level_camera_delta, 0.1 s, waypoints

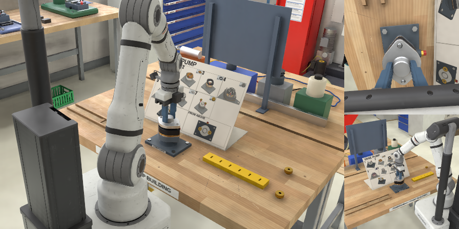R 12 704 1300, 0 100 0, 64 0 77, 33. Base. Camera 1675, 2 47 88, 100 -3 0

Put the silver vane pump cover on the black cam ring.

R500505500500500500467 B500500500
